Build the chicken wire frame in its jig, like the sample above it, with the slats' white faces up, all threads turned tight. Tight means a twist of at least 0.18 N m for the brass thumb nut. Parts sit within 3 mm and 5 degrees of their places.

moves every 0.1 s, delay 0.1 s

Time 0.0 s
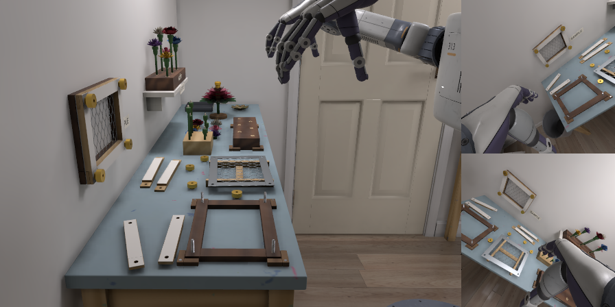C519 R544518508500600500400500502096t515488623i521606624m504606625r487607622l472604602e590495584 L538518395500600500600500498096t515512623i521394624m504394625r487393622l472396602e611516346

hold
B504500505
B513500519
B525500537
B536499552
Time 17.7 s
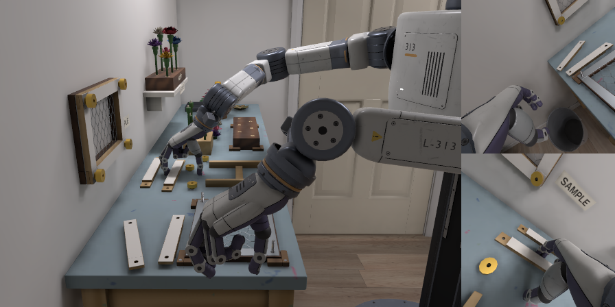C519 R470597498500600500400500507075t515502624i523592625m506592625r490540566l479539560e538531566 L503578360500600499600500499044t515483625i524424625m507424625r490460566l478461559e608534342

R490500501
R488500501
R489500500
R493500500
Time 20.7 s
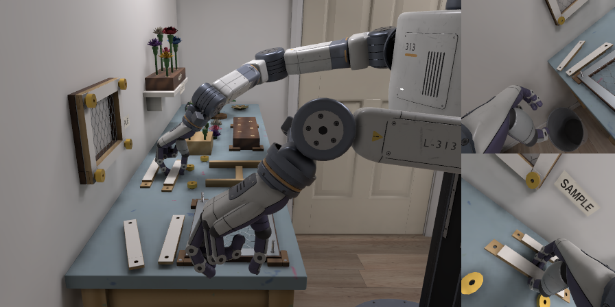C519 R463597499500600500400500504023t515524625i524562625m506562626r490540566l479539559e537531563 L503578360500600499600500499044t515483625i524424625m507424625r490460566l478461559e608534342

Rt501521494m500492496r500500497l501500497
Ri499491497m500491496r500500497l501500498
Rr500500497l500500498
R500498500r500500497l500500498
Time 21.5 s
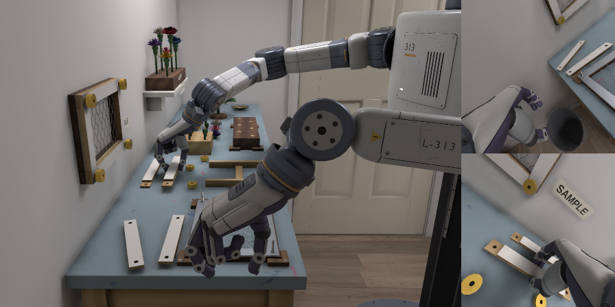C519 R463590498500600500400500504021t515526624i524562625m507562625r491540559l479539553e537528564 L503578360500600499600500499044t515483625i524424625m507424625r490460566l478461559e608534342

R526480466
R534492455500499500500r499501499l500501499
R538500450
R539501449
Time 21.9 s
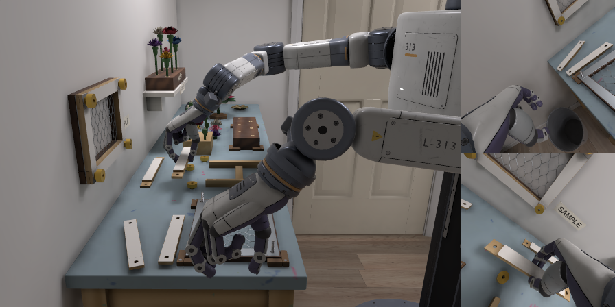C519 R475583483499600500400500503021t516526624i524562625m507562625r490541557l478541552e533527557 L503578360500600499600500499044t515483625i524424625m507424625r490460566l478461559e608534342

R539500449r500502499l500501499
R539500450
R539500450
R539500450500499500500
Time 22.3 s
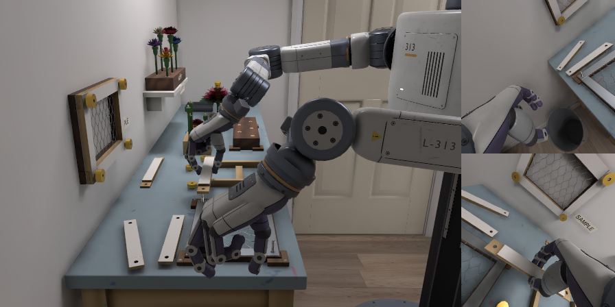C519 R492583461500600500400500503021t516526624i524562625m507562625r490543556l478542551e529529541 L503578360500600499600500499044t515483625i524424625m507424625r490460566l478461559e608534342

R538500450
R538500451
R537500453
R534500456
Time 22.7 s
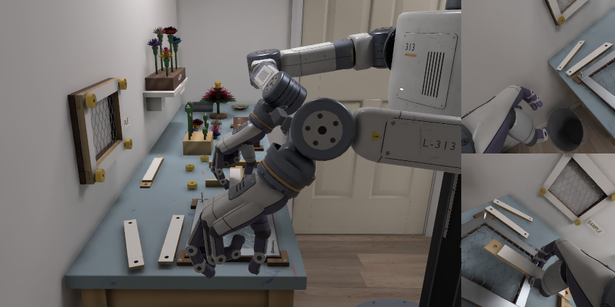C519 R509583440499600500400499503021t516526624i524562625m507562625r490543556l478542551e528530520 L503578360500600499600500499044t515483625i524424625m507424625r490460566l478461559e608534342

R529500462
R524502470
R515506481500499500500
R508509489
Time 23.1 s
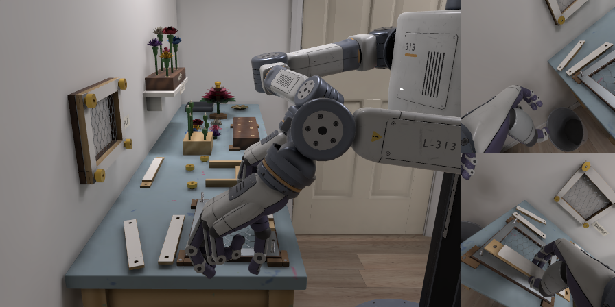C519 R521584425499600500400499503021t516526624i524562625m507562625r490543556l478542551e531531505 L503578360500600499600500499044t515483625i524424625m507424625r490460566l478461559e608534342

R503508496
R501505499t500506498i499497500m500497500
R500505501
Rt500503499i500496499m500498500
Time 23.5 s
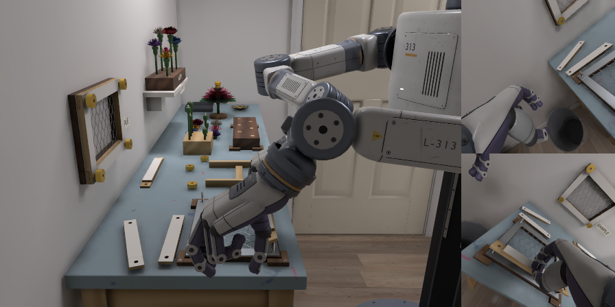C519 R522585423499600500400499502000t517544620i522555623m506553621r490543556l478542551e532532504 L503578360500600499600500499044t515483625i524424625m507424625r490460566l478461559e608534342

Rt500504499i500495499m500497500
Rt500505499i500495499
Rt500504499
Rt500499501i499498500m500501501r500500501l500500501
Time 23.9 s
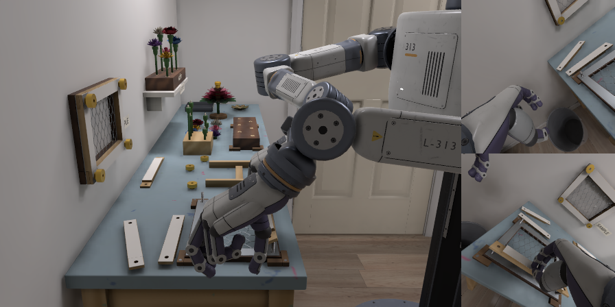C519 R522585423499600500400499502000t516544620i523554624m506552622r490543556l478542551e531532504 L503578360500600499600500499044t515483625i524424625m507424625r490460566l478461559e608534342

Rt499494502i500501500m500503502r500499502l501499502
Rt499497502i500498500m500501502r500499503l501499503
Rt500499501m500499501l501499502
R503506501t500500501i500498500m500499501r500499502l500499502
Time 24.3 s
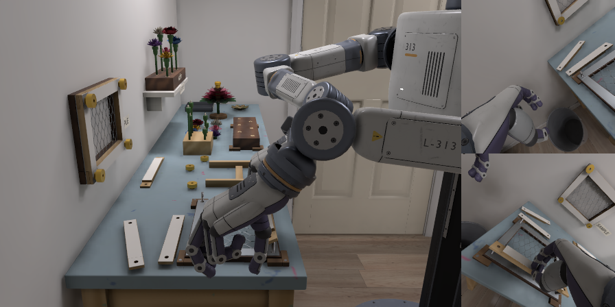C519 R521585423499600500400499502000t516540623i523554624m506554623r490542558l479541553e531532504 L503578360500600499600500499044t515483625i524424625m507424625r490460566l478461559e608534342

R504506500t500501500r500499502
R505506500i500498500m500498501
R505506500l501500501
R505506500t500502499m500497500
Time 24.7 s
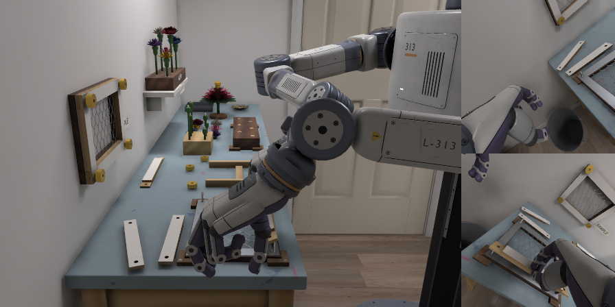C519 R522585423498600500400498502000t516540623i524553625m506553624r490541560l478540555e532532504 L503578360500600499600500499044t515483625i524424625m507424625r490460566l478461559e608534342

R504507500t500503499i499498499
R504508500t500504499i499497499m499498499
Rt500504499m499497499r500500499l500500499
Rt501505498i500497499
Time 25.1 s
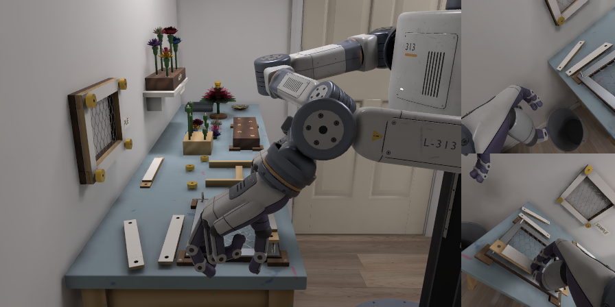C519 R523585422498600499400498502000t515541623i523550624m506551624r490541561l479540555e532532504 L503578360500600499600500499044t515483625i524424625m507424625r490460566l478461559e608534342

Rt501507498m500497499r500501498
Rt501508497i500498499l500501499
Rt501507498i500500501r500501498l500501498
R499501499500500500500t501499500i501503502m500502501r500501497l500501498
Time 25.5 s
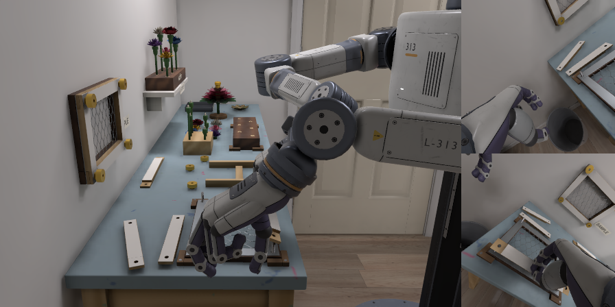C519 R524585422499600499400499502000t515541623i523548623m506549623r490542559l478541554e532532504 L503577360500600499600500499044t515483625i524424625m507424625r490460566l478461559e608534342

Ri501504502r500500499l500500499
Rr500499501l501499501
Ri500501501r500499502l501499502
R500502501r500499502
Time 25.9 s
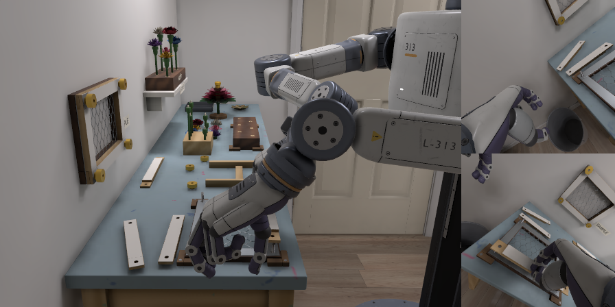C519 R523585422498600499400498502000t515539623i523550624m506551624r490542558l479541553e532532503 L503578360500600499600500499044t515483625i524424625m507424625r490460566l478461559e608534342

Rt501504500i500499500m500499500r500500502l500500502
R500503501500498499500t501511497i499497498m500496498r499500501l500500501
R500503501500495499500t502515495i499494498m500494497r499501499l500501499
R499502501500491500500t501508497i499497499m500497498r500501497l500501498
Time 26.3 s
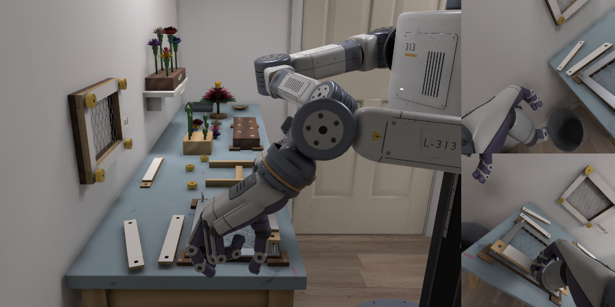C519 R524585422499600499400499500000t515541623i523549624m506550624r490541560l478540555e531532504 L503578360500600499600500499044t515483625i524424625m507424625r490460566l478461559e608534342

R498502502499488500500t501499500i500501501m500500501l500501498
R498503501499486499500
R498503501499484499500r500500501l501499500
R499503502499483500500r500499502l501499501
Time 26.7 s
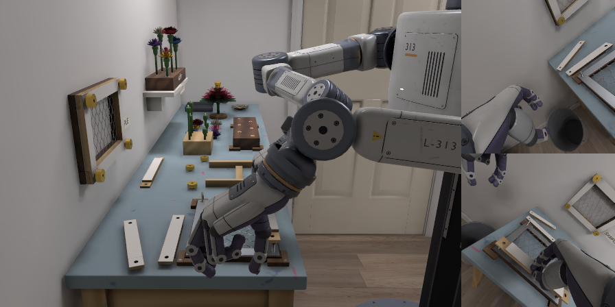C519 R523585422499600498402499482000t515539623i523549625m506549624r490542558l478541552e530530510 L503578360500600499600500499044t515483625i524424625m507424625r490460566l478461559e608534342

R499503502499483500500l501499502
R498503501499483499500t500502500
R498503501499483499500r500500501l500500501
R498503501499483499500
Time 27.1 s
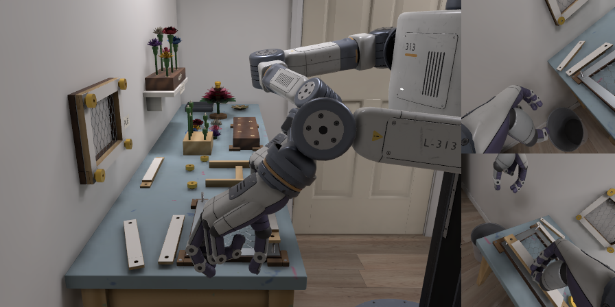C519 R523585422500600496409498458000t515539624i523549625m506549624r490541560l479540554e528529517 L503578360500600499600500499044t515483625i524424625m507424625r490460566l478461559e608534342

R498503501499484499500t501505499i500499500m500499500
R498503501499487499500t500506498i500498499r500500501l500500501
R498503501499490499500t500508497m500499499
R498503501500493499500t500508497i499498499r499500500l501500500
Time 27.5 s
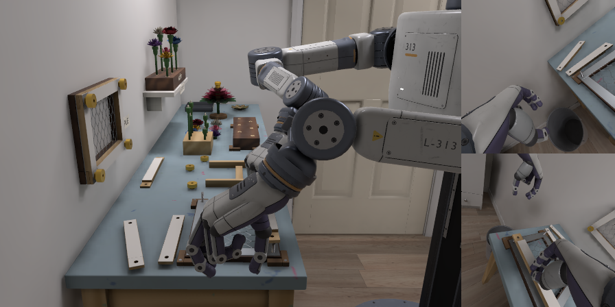C519 R523585422502600495420498440000t516539624i523549625m506548624r490541561l478540555e528528523 L503578360500600499600500499044t515483625i524424625m507424625r490460566l478461559e608534342

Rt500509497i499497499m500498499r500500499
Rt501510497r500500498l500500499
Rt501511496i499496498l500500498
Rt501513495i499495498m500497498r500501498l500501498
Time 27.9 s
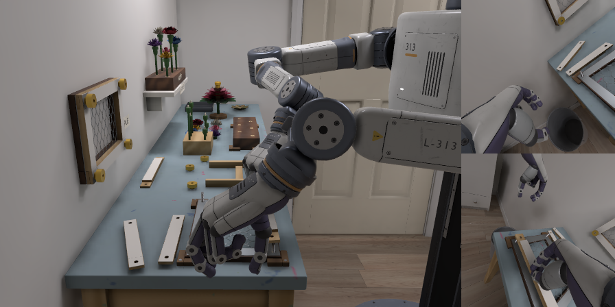C519 R522585422503600495422499437000t516539624i523549625m506548624r490541560l479540554e528528523 L503578360500600499600500499044t515483625i524424625m507424625r490460566l478461559e608534342

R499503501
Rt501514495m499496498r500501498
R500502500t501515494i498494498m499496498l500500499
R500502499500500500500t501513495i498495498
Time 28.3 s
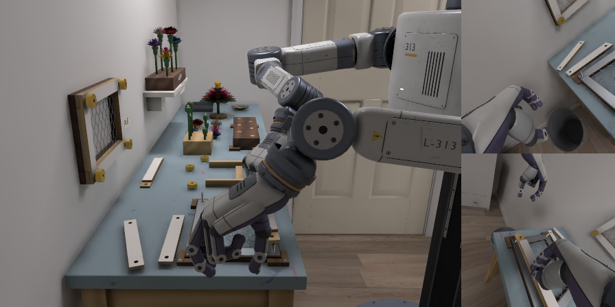C519 R522585422503600495422499437000t516541623i523549625m506547623r490543558l478541553e528528523 L503578360500600499600500499044t515483625i524424625m507424625r490460566l478461559e608534342

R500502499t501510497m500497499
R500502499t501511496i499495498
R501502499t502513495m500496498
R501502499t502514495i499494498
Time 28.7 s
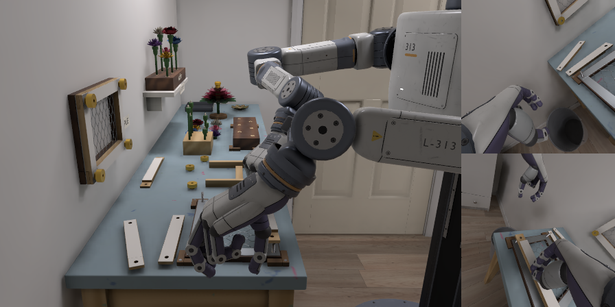C519 R523585422503600494422499437000t515541623i523549625m506547624r490543557l478541552e528528522 L503578360500600499600500499044t515483625i524424625m507424625r490460566l478461559e608534342

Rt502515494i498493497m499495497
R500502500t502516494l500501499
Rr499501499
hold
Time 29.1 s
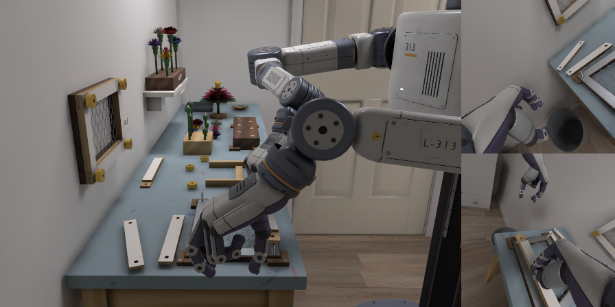C519 R523585421503600494422499437000t515542623i523549625m505547623r490543557l478542551e528528522 L503578360500600499600500499044t515483625i524424625m507424625r490460566l478461559e608534342

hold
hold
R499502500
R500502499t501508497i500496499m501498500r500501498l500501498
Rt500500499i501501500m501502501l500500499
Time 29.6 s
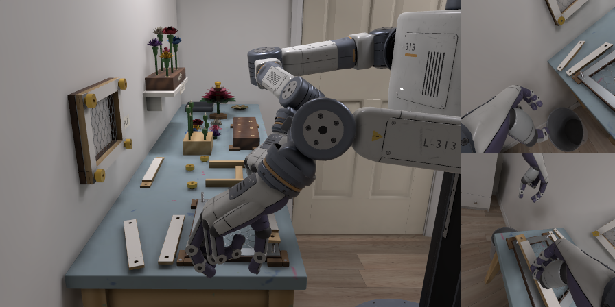C519 R523585421503600494422499437000t515542623i523549625m505547623r490544556l478542550e528528522 L503578360500600499600500499044t515483625i524424625m507424625r490460566l478461559e608534342

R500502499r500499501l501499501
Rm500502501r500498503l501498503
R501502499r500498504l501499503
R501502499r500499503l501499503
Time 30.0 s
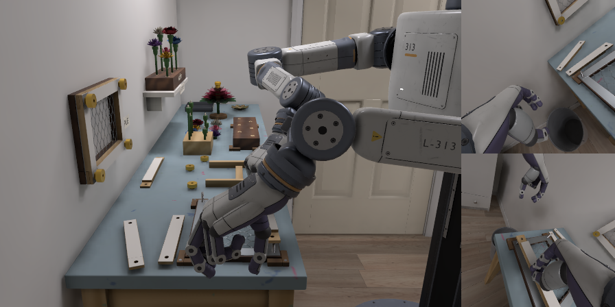C519 R523585420503600494422499437000t515539623i523547625m506547623r490542558l478541552e528528521 L503578360500600499600500499044t515483625i524424625m507424625r490460566l478461559e608534342

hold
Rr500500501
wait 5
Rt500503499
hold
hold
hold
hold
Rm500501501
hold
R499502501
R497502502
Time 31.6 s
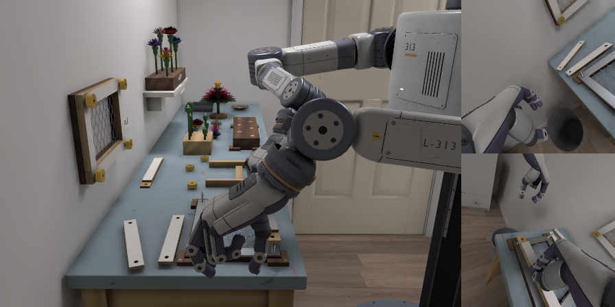C519 R523585420503600494422499437000t515539624i523547625m505547623r490542560l479540554e528528521 L503578360500600499600500499044t515483625i524424625m507424625r490460566l478461559e608534342

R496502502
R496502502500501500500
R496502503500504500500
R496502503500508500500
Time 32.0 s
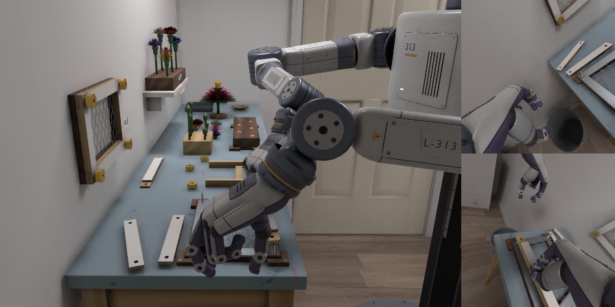C519 R522585421503600494421498439000t515539624i523547625m505547624r490542560l479540554e528528521 L503578360500600499600500499044t515483625i524424625m507424625r490460566l478461559e608534342

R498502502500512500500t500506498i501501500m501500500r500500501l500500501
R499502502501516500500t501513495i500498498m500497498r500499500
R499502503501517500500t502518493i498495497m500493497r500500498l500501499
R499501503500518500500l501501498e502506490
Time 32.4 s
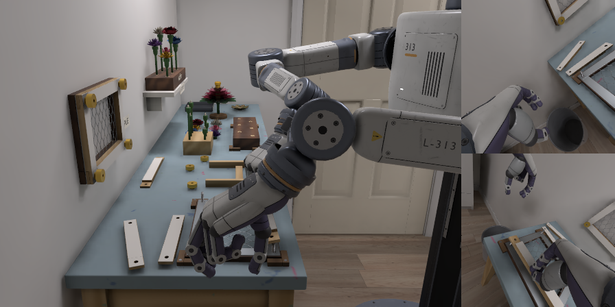C519 R522585421501600494410499456000t515540623i523546624m506547623r490541560l478540555e528529518 L503578360500600499600500499044t515483625i524424625m507424625r490460566l478461559e608534342

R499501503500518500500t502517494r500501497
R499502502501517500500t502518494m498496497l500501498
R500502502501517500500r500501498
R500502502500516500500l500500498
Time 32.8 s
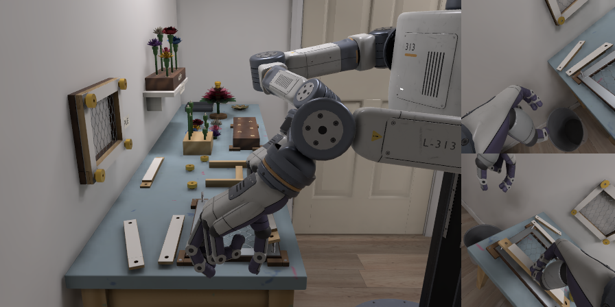C519 R521585422500600494402499481000t514541624i522546624m506547623r490542557l478542552e530531512 L503578360500600499600500499044t515483625i524424625m507424625r490460566l478461559e608534342

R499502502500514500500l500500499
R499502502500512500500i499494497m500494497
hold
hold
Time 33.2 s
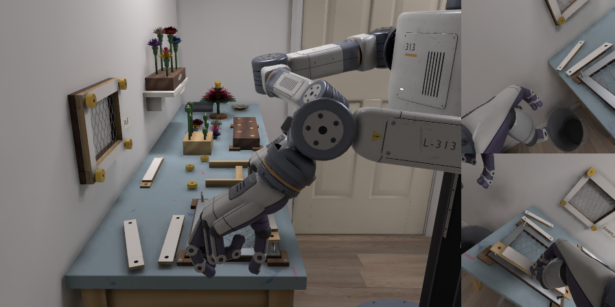C519 R521585422499600494400498497000t515541624i523545624m506547623r490543556l478542551e530532508 L503578360500600499600500499044t515483625i524424625m507424625r490460566l478461559e608534342

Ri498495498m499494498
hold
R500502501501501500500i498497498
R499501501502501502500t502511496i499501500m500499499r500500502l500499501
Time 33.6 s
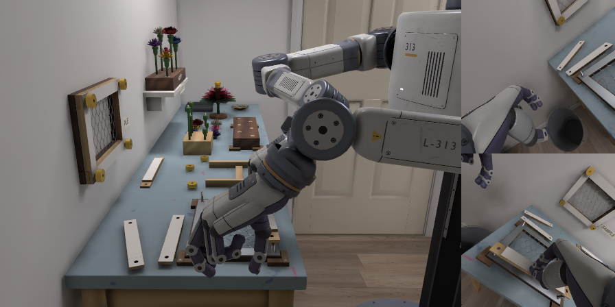C519 R521585423498600494400498497000t515541624i524547625m506546624r490543556l478542551e530532508 L503578360500600499600500499044t515483625i524424625m507424625r490460566l478461559e608534342

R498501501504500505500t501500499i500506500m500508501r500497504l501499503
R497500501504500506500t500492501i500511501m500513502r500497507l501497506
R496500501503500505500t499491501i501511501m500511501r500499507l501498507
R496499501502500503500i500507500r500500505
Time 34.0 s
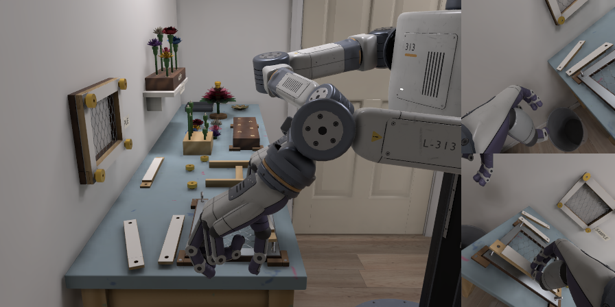C519 R520585423491600499400491497007t515536624i524558626m506558625r490540563l479539557e531530505 L503578360500600499600500499044t515483625i524424625m507424625r490460566l478461559e608534342

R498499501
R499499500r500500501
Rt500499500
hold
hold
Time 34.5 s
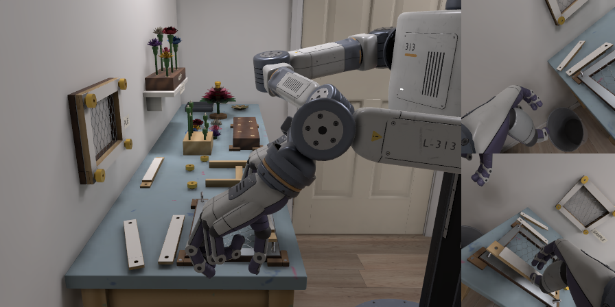C519 R519584423490600500401490497012t515533624i524560625m507560625r490540566l479539559e531530505 L503578360500600499600500499044t515483625i524424625m507424625r490460566l478461559e608534342

R499500502497500497500t500488500i500512500m500512500
R497501503493499494500t500487500i500513500m500513500
R497501505492499493500t500490500
R497501504492499493500
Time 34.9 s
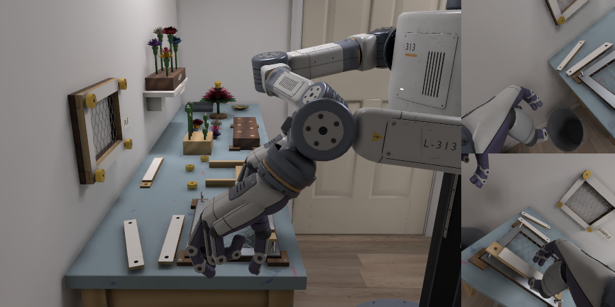C519 R519585424497600493400497497036t515521624i524572625m507573625r490540566l479539559e530531510 L503578360500600499600500499044t515483625i524424625m507424625r490460566l478461559e608534342

R498503502
R500505500
R501507499e502509499
R500509499e502509499
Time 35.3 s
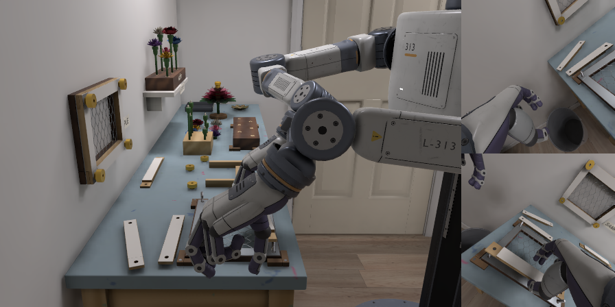C519 R518587424501599489400500496038t515520624i524573625m507573625r490540566l479539559e530534513 L503578360500600500600500499044t515483625i524424625m507424625r490460566l478461559e608534342

R500509499
R500507499
R500505499
R500503499
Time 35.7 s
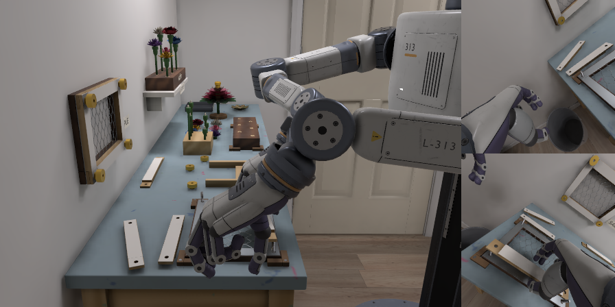C519 R518590424501599489400500496038t515520624i524573625m507573625r490540566l479539559e530536513 L503578360500600499600500499044t515483625i524424625m507424625r490460566l478461559e608534342

hold
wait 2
Rt500506500i500496500m500495500
hold
Rt500505500i500496500m500495500
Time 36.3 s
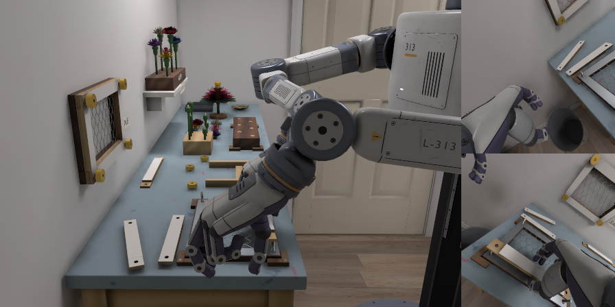C519 R518590424501599489400500496030t515524624i524570625m507570625r490540566l479539559e530536513 L503578360500600499600500499044t515483625i524424625m507424625r490460566l478461559e608534342

Rt500504500i500496500m500495500
Rt500504500i500496500m500495500
Rt500504500i500496500m500495500
Rt500499500i500496500m499500500
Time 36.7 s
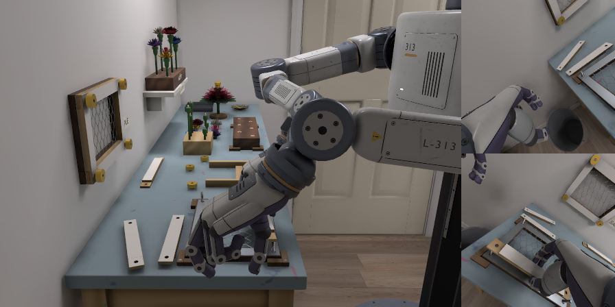C519 R518590424501599489400500496023t515527625i524566625m507565626r490540566l479539559e530536513 L503578360500600499600500499044t515483625i524424625m507424625r490460566l478461559e608534342

Rt500501499i499500500m500499499
Rt501509498i499498499m500496498r500500499
Rt502517496i499495499m500492498r500500497l500500498
Rt502520495i499492498m499490497l501500497
Ri499491497r500500497
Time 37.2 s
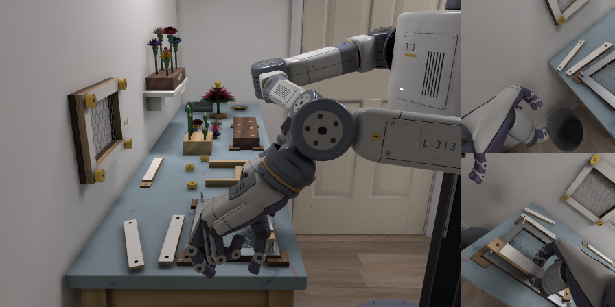C519 R518590424501599489400500496021t515529624i523566625m507565626r490540564l479539558e530536513 L503578360500600499600500499044t515483625i524424625m507424625r490460566l478461559e608534342

Ri499490497m499489496r500500497l501501497
Rr500500497
Rt501518494i499491498m500490496r500500497l500500498
Rr500501497l500500498
